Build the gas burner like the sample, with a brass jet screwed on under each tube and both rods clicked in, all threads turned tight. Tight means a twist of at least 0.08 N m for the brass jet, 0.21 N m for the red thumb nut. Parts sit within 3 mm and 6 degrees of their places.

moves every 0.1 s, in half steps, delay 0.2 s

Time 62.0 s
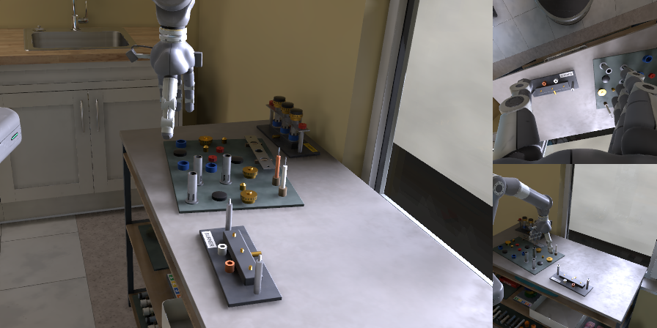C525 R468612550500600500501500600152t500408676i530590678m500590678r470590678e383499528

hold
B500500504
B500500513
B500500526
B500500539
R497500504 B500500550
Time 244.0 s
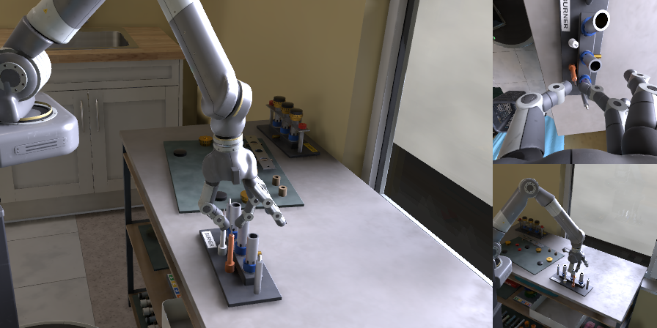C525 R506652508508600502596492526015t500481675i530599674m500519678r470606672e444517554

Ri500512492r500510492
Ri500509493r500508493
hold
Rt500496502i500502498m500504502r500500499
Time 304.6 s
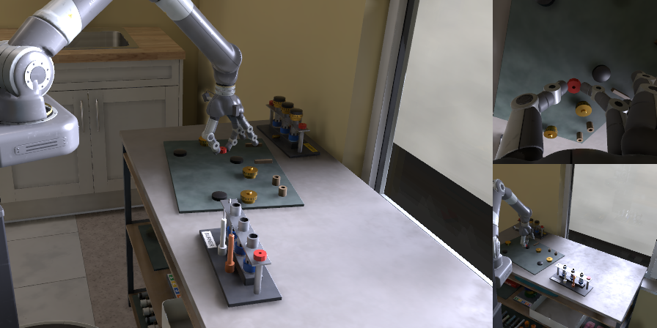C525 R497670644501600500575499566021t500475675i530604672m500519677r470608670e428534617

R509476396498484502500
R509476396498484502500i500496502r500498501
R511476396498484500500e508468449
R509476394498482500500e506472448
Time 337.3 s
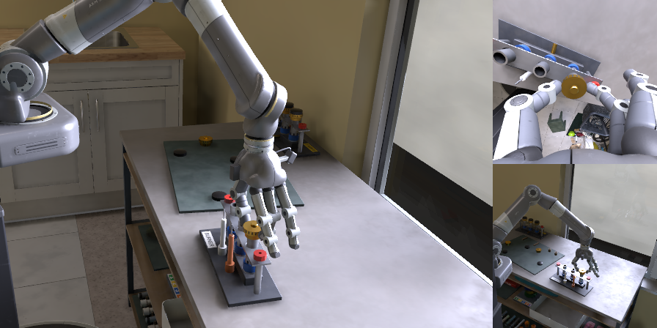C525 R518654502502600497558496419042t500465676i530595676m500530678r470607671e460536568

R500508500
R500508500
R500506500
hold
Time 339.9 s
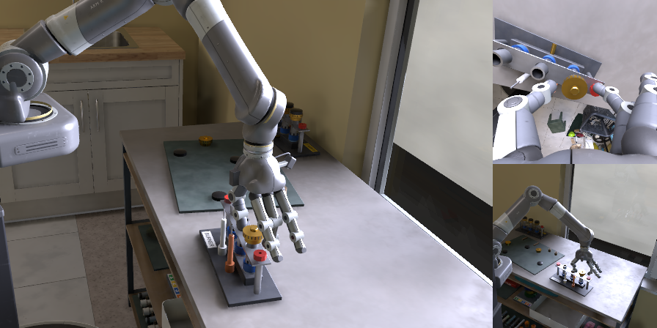C525 R518656502502600497558496419068t500454676i530622660m500545678r470618663e460536568

R499458540502496500500r500505495
R500470573500494500500r500503497
R501490595500492502500r500503497
R500506601500490502500i500505496r500503497
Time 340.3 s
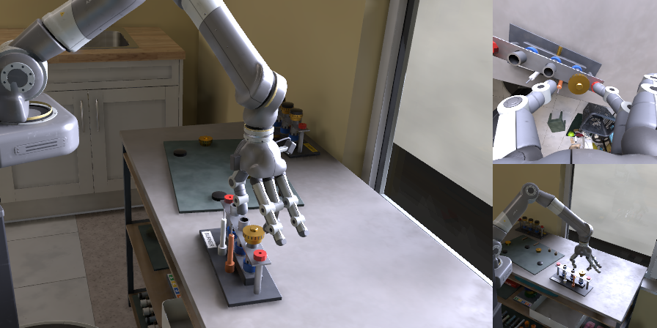C525 R518648511503600498560497420068t500454676i530621661m500545678r470621660e455531573

R500516601500490502500
R501516604500490500500
R501516604500490500500i500501499r500503497e477502555
R499516603500492500500e477506555
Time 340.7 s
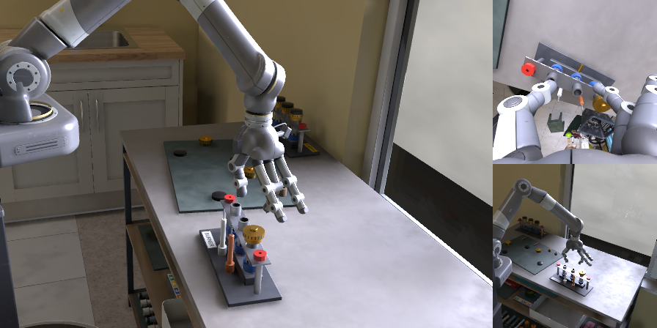C525 R519650533502600497566496425068t500454676i530625657m500545678r470620661e449529584

R499516603502492500500e478506549
R501516604502490500500r500503497
R502516602500490500500
R502516602500490500500r500503497
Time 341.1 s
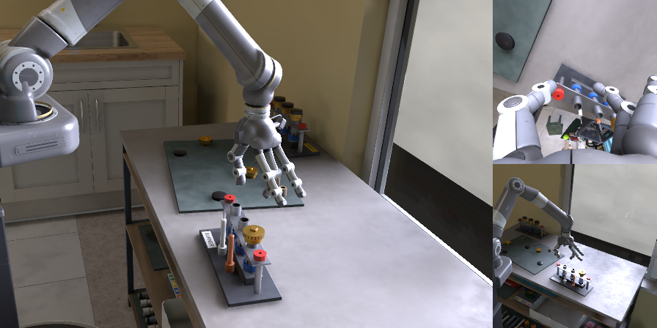C525 R519654556503600498571497430068t500454676i530625657m500545678r470619662e444530596

R500516601500490500500r500506494
R500516601502490500500r500507494
R500516601502492500500
R502514602500492500500r500503497
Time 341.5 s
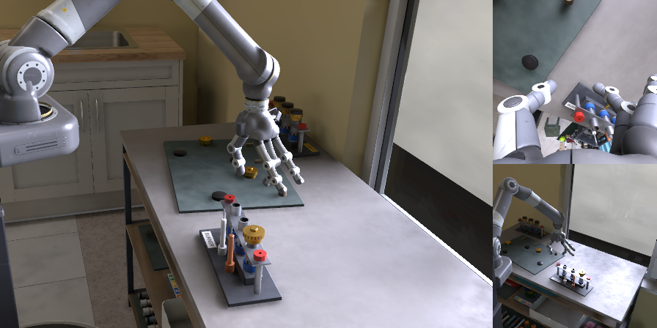C525 R519658578502600498576497435068t500454676i530625657m500545678r470619662e439533605

R499516603500490500500r500503497
R501516604500490500500e481526541
R502516602500490500500r500505496e483530542
R502514602502490498500e484528536
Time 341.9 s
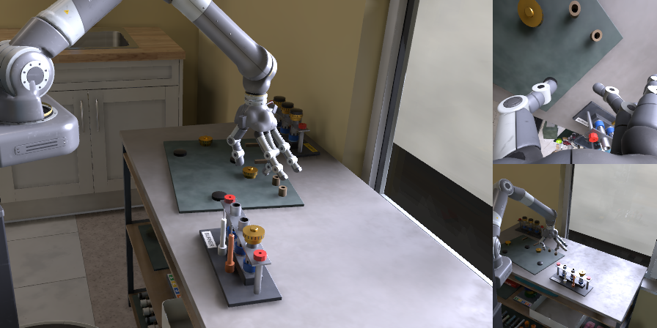C525 R519661601502600498580497441068t500454676i530625657m500545678r470621661e435538614

R500516601502490498500
R500518599500492500500r500501499
R501526593500492500500
R499536579502492500500
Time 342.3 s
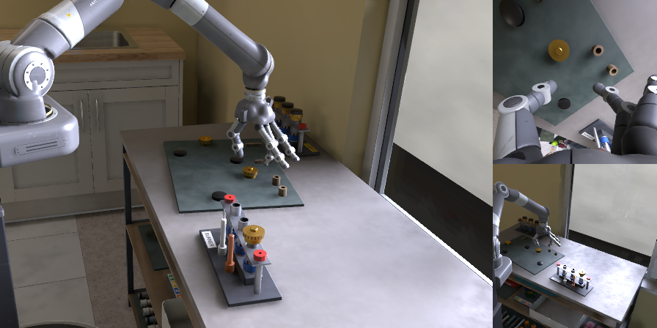C525 R519664623503600498584496447068t500454676i530625657m500545678r470625657e432545622

R501542545
R502538514
R500524500
hold
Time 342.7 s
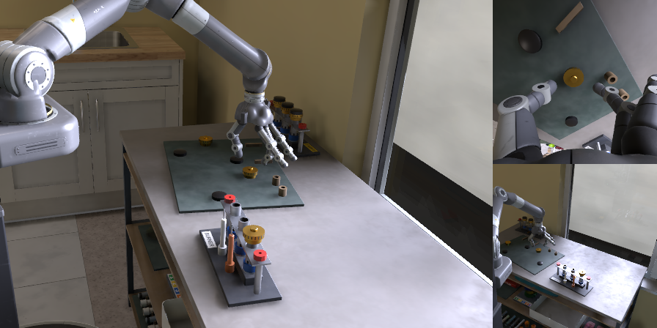C525 R519673635502600498586497450068t500454676i530625657m500545678r470625657e433553626

hold
hold
R500514500t500505500m500495500
R500530498
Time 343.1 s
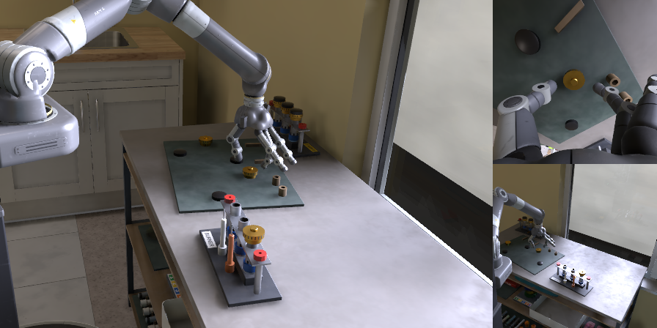C525 R519674635503600499586497450068t500454676i530625657m500545678r470625657e434553626

R500534498m500495500
R500528498t500505500m500495500
R500520500t500505500m500495500
R500512500m500495500
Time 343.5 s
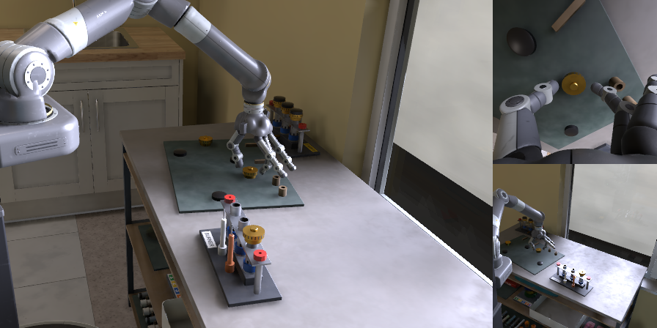C525 R519680634502600499586497450058t500458676i530625657m500540678r470625657e435557627

R500506500t500505500m500495500
Rt500505500m500495500
Rt500505500m500495500
Rt500499500m500495500
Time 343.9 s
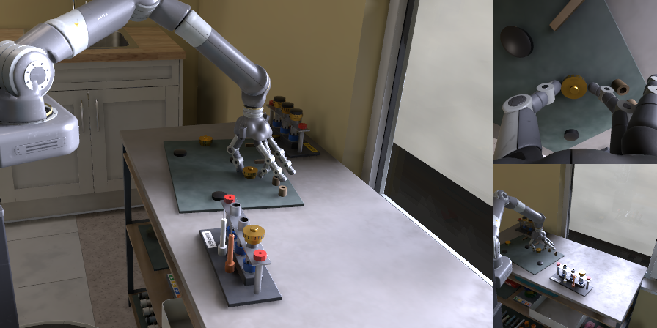C525 R519682634503600499586497449047t500463676i530625657m500534678r470625657e436558627

Rt500501500m500499500
Rt500504499i500498502m500493498r500498502
Rt500509498i500494505m500488497r500494505
Rt500511498i500493506m500486496r500493506
R500496500i500493506m500486496r500493506
R499476496t500511498i500492506m500485496r500492506
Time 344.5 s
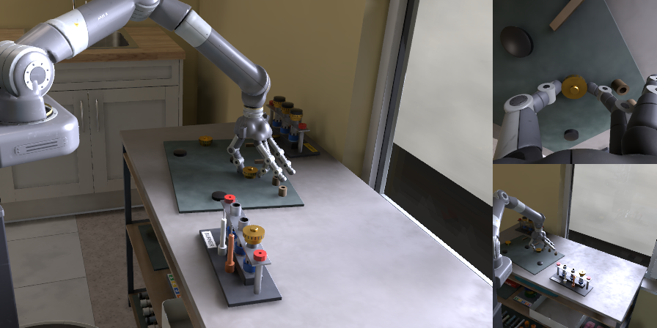C525 R519682634503600499586497450043t500464676i530621660m500531678r470621660e436558627

R498452488500498500500i500492506r500492506
R499442457500494500500i500492506r500492506
R496446424500490500500i500492505r500492505e496446473
R496458404500486500500
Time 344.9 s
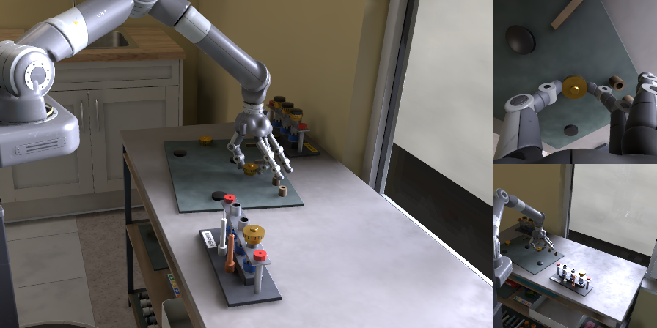C525 R519676632503600499587497451043t500465676i530612667m500531678r470612667e434551624

R495466398500484500500i500497502r500497502
R495470394498484500500i500496502r500496502
R495470394498486502500
R495470396500486502500
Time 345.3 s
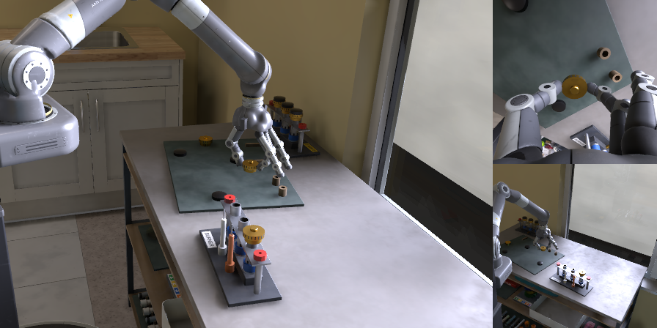C525 R518667611504600499592496460043t500465676i530606671m500531678r470606671e436539615

R495470396500486502500i500497502r500496502
R495472396500486500500i500496502r500496502
R495472396498486500500
R495470394498484502500i500499500r500497501
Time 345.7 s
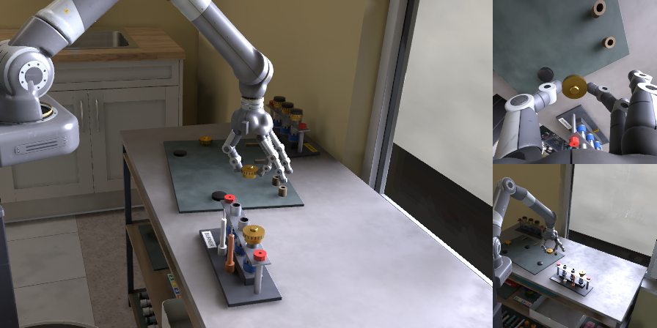C525 R517661588503600500596497471043t500465676i530602674m500531678r470601674e439529602

R495470396500484502500i500499500r500497501
R495472396500486500500i500498501e509478447
R495470396500486500500i500497501r500497501
R493470395498486500500
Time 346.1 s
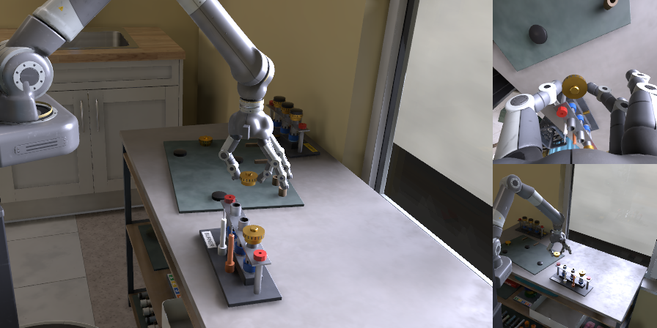C525 R516654565503600500598497483043t500465676i530598675m500531678r470597676e441523589

R495470394498486500500
R495470394500486500500i500499500
R497472396500486502500
R496480400498486502500
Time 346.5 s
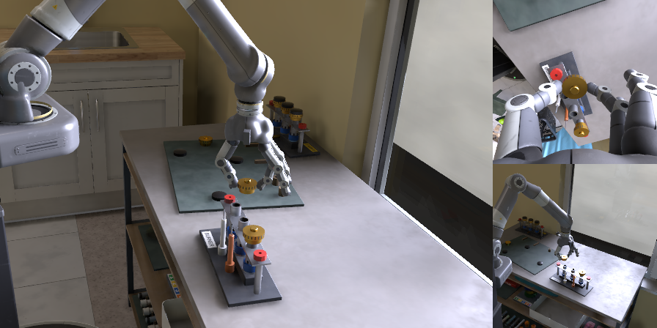C525 R514648541504600500600496494043t500465676i530595676m500531678r470594676e442519576

R495494408498486500500
R497518443
R498534477500498500500
R500526500
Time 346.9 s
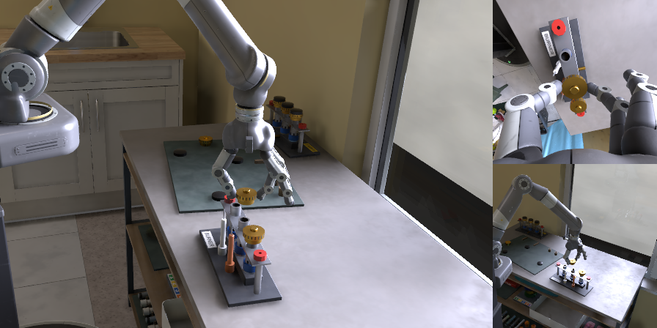C525 R513645520504600500600496504043t500465676i530595676m500531678r470594676e445519565

R500508502
hold
hold
hold
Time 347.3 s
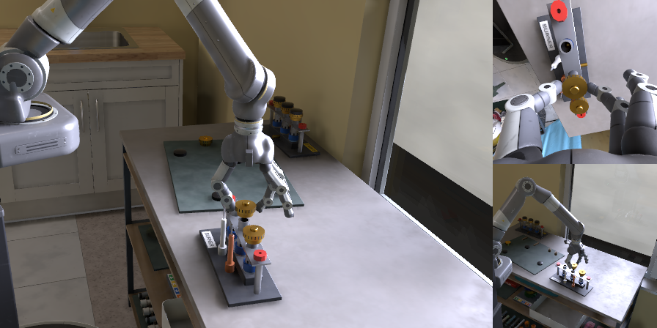C525 R513650519503600500600497505043t500465676i530595676m500531678r470594676e447521565

R498502500
R496504497
R498506498
R500508500
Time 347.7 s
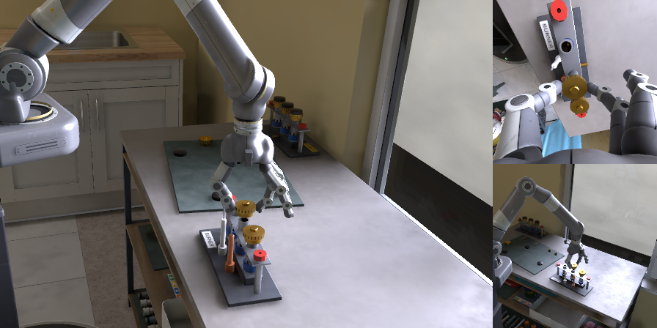C525 R513650519503600500600497505043t500465676i530595676m500531678r470594676e447521565

R500508502
R500508500
R500508500e507508505
R500508500
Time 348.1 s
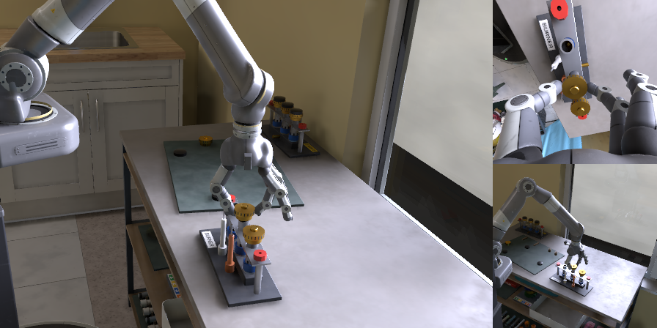C525 R513652519503600500600497504043t500465676i530595676m500531678r470594676e448522564

R500508502
R500508500
R500508498
R500508500
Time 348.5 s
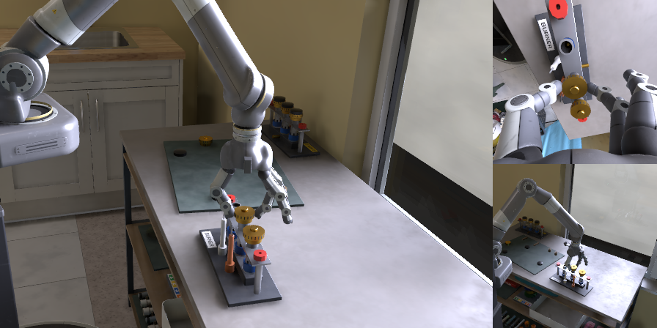C525 R513654519503600500600497505043t500465676i530595676m500531678r470594676e450523565

R500506500
R500506500
R500504500
hold
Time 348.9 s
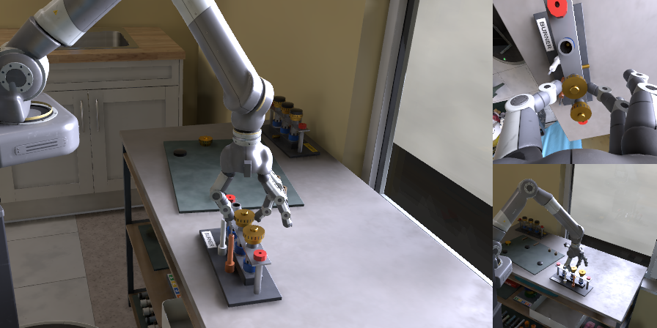C525 R513656519503600500600497504043t500465676i530595676m500531678r470594676e450524565

hold
hold
R500500500
hold
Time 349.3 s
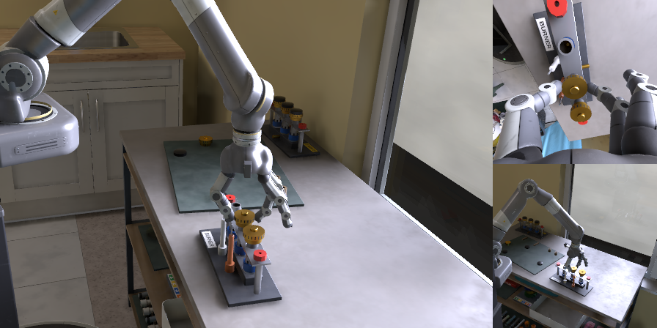C525 R513656519503600500600497505043t500465676i530595676m500531678r470594676e451524565

R500500500
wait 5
Rt500509498m500487497
Rt500504499m500494499
R500502502t500499500m500501500
Rt500498500m500502500
Rt500497500m500503500
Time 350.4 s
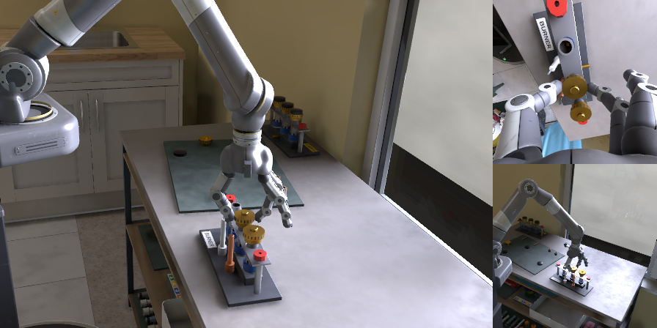C525 R513656519503600500600497505045t500464676i530595676m500533678r470594676e450524565

R500502500t500496500m500503500
Rt500490500i500511494m500509500r500511494
Rt500490500i500520489m500510500r500517491
Ri500520488r500517491
Rt500496500i500515490r500516490
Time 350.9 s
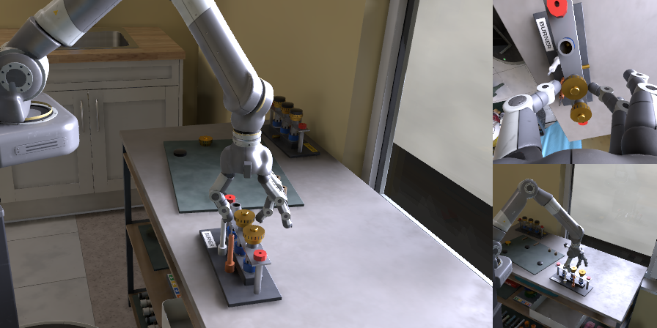C525 R513657519503600500600497505056t500459676i530599674m500538678r470599674e451524565

Ri500512491r500514490
Rr500511491
Ri500506495r500507494
R500482500
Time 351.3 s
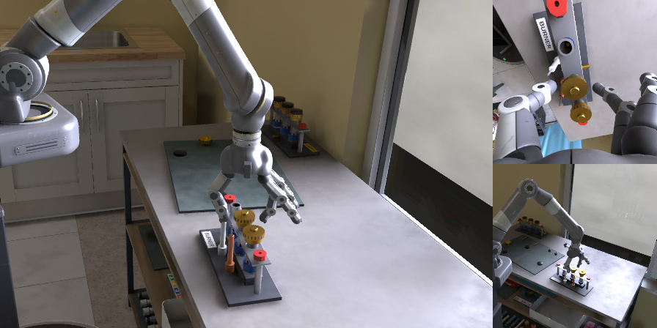C525 R513657519503600500600497505068t500453676i530620661m500544678r470620662e451524565

R498458502i500502498r500505496
R493452529
R487464567
R482484596r500501499
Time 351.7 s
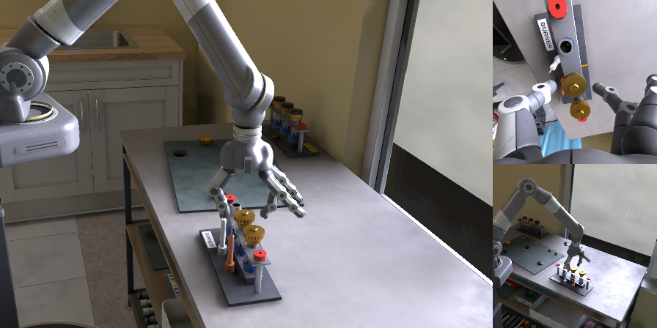C525 R513651520504600500600496504068t500453676i530624657m500544678r470623659e446520566

R481502606
R479512604
R479514606
R480514606e473498552
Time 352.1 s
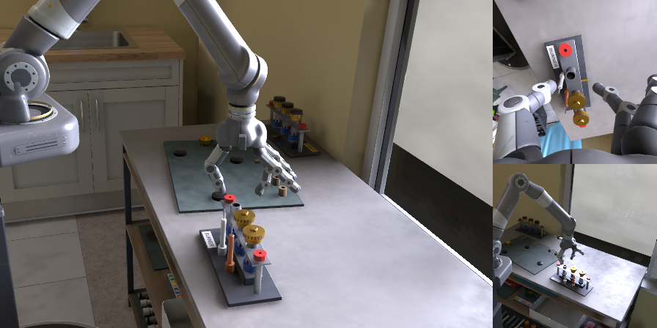C525 R509648541504600500600496504068t500453676i530624657m500544678r470625657e438516577

R480512608e473502554
R479514606
R481514606
R481514606
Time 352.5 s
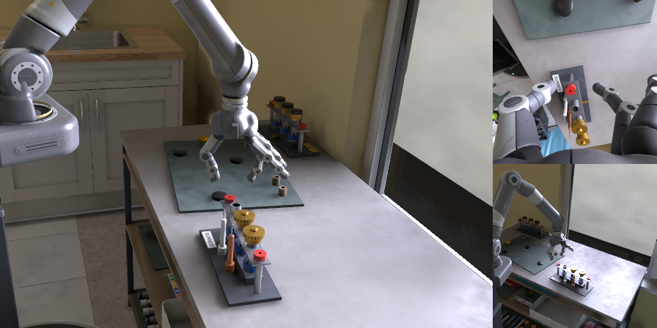C525 R504651564503600500600497504068t500453676i530624657m500544678r470625657e432516588

R481514606
R479514606
R479512604
R481512606
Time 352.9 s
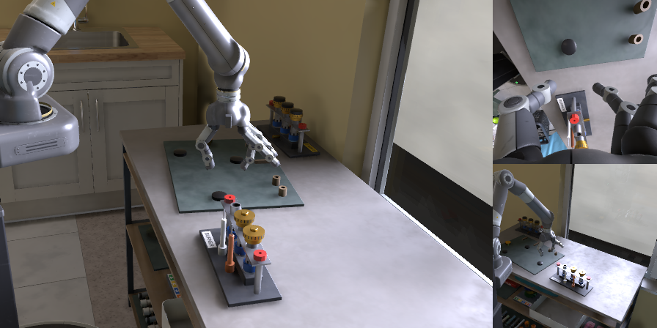C525 R500655588503600500600497504068t500453676i530624657m500544678r470625657e426517598

R481514606e473520552
R481514606
R481514606
R481514604
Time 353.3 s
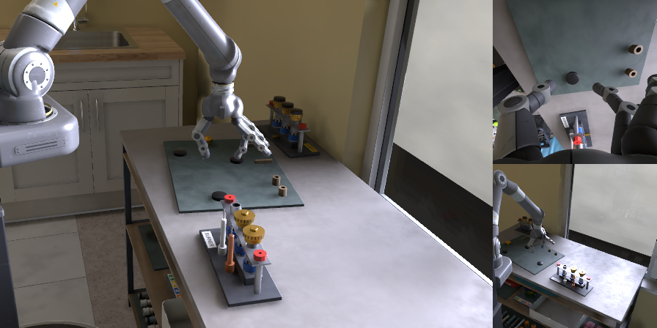C525 R496658611503600500600497504068t500453676i530624657m500544678r470625657e420522609

R479514606
R479512606
R481512606
R481514604
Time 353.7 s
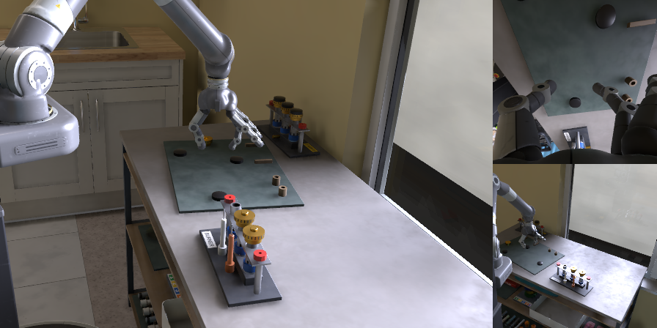C525 R491661635503600500600497504068t500453676i530624657m500544678r470625657e415528619

R481514606
R481514606e479544543
R481514606e479548543
R479514606
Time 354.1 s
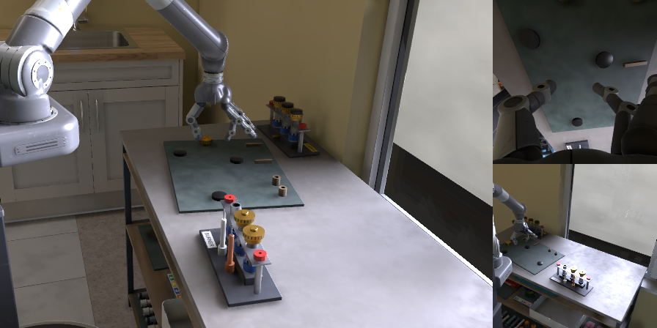C525 R487663658503600500600497504068t500453676i530624657m500544678r470625657e411537629

R481512604
R481514600
R480518598
R486528571
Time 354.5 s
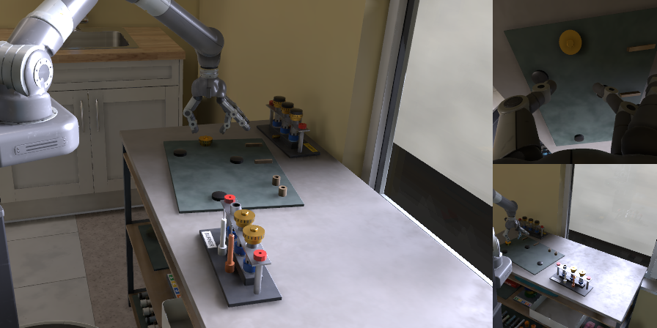C525 R482666681503600499600497504068t500453676i530624657m500544678r470625657e409549637

R495538532
R501530506
R502512498
hold
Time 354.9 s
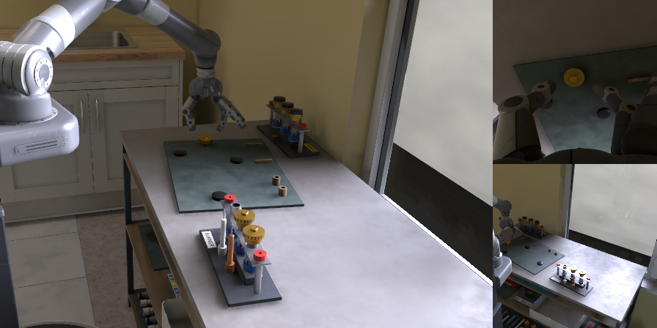C525 R480673694503600499600497505068t500453676i530624657m500544678r470625657e409558640

hold
R500500500
Rt500502500m500498500
R500512500t500505500m500495500
